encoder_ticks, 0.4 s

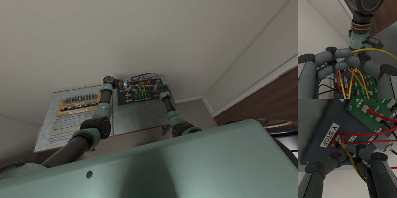R joints 13 -6 73 -10 -52 -33, 618 -203 65, 56 -4 -83, 67 61 42, 0, tips 0 -7 145, 12 5 147, -12 1 146. L joints 34 -10 49 64 -82 -44, 585 -77 232, 0 -95 -31, -77 20 -61, 0, tips 0 6 130, 12 -3 130, -12 -3 131. Torso joints 889. Base. Camera 121 -15 812, 50 -11 -86, -22 -98 0
2197,1981,2877,1931,1458,1670,0,0,-7,145,12,5,147,-12,1,146,2438,1938,2606,2780,1116,1546,0,0,6,130,12,-3,130,-12,-3,131,889,0,0,2048

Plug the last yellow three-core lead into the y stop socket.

2198,1983,2867,1934,1466,1671,0,0,-2,143,12,0,145,-12,-3,145,2438,1939,2606,2780,1116,1546,0,0,-9,118,12,9,122,-12,8,123,889,0,0,2048
